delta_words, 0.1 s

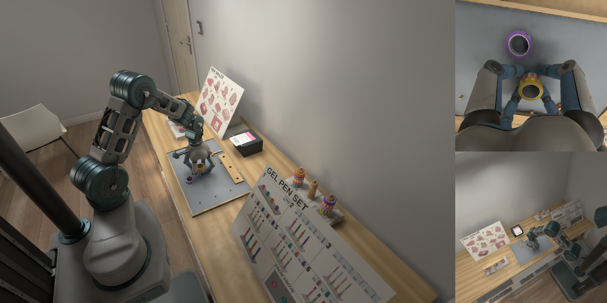R -163 730 761, 0 100 0, 22 0 98, 45, tips 0 -32 157, 33 0 157, 0 32 157, -33 0 157. Base. Camera 757, -3 64 77, 100 5 0

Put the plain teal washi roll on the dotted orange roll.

R right 0 close 7t500502500i495500499m500495499r504500499 B500500500
